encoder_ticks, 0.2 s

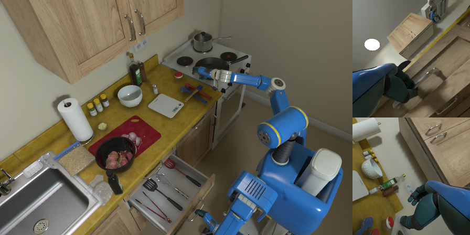R joints 77 74 -55 95 42 -47 38, 749 -291 520, 65 -18 -74, 75 26 61, 40, tips 15 19 124, 21 74 125, 4 75 125. L joints 5 62 -94 103 -94 -100 139, 308 292 32, 90 1 -43, -43 -1 -90, 0, tips 15 -43 123, 21 -51 125, 5 -48 122. Torso joints 496. Base. Camera 0 738 1513, 46 -49 -74, -77 -64 -6
2928,2891,1420,3129,2527,1513,2486,40,15,19,124,21,74,125,4,75,125,2103,2754,981,3225,981,908,3624,0,15,-43,123,21,-51,125,5,-48,122,496,0,0,2048

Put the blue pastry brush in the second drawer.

2925,2851,1416,3091,2593,1458,2508,40,15,19,124,21,74,125,4,75,125,2102,2755,980,3223,980,907,3624,0,20,-74,107,18,-22,109,5,-43,119,496,0,0,2048
